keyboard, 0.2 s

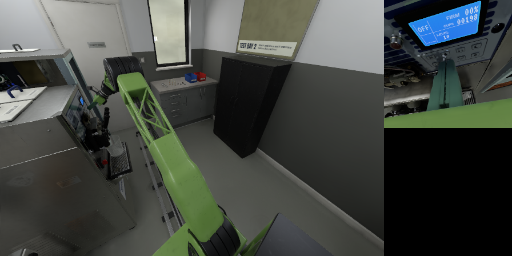R -723 421 792, -72 56 -41, -49 1 87, 0. Base. Camera 762, 0 59 81, 100 0 0

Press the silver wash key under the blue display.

> a4 f1 s2
